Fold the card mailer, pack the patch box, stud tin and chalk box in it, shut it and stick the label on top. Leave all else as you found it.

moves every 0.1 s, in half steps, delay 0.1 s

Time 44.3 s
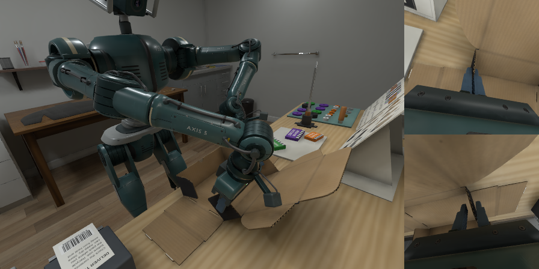C524 R509590340474594523433500426016e455518351 L545590385542582462433500426002e551504462

hold
hold
hold
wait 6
L502500500500500498540
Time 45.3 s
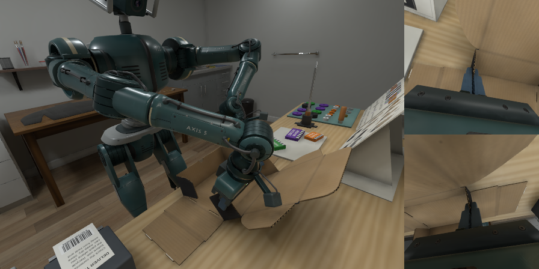C524 R509590340474594523433500426002e455518351 L545590385542582462433500426002e551504462

L502500500500500498540
L500500500500500498540
L500500500500500500537
hold
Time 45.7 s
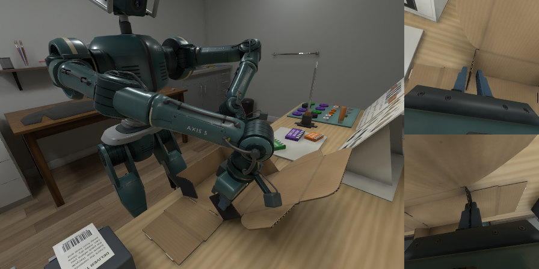C524 R509590340474594523433500426002e455518351 L546590385543582462433500425026e551504462

hold
hold
hold
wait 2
L493498506498500499500
